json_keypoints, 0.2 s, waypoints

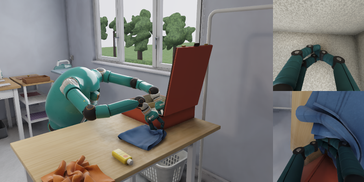R 723 -234 29, 59 10 -80, -80 -5 -59, 0, tips 0 2 142, 12 14 146, -12 16 149. L 723 -42 20, 47 -30 -83, -54 -84 0, 0, tips 0 -2 141, 12 -3 144, -12 10 136. Base. Camera 951 -1545 624, -28 93 -25, 96 28 -1
{"right": {"points": [653.1, -246.7, 125.2, 731.4, -233.7, 34.7, 715.3, -234.6, 22.8], "thumb": [0.0, 2.4, 142.1], "index": [11.5, 13.7, 146.1], "middle": [-11.5, 16.1, 148.8]}, "left": {"points": [666.4, -5.8, 119.4, 717.8, -50.5, 20.1, 728.6, -33.8, 20.2], "thumb": [0.0, -2.2, 141.0], "index": [11.5, -2.5, 144.0], "middle": [-11.5, 10.3, 136.3]}, "base": [0.0, 0.0, 0.000]}

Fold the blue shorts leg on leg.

{"right": {"points": [656.5, -255.9, 124.5, 735.8, -248.9, 34.2, 719.4, -249.8, 22.1], "thumb": [0.0, 21.2, 129.1], "index": [11.5, -3.6, 137.6], "middle": [-11.5, -13.6, 135.0]}, "left": {"points": [664.8, -5.9, 93.9, 713.9, -47.7, -7.8, 725.1, -30.4, -7.5], "thumb": [0.0, -19.9, 129.4], "index": [11.5, 12.4, 135.6], "middle": [-11.5, 14.5, 136.5]}, "base": [-0.1, -0.2, -0.001]}
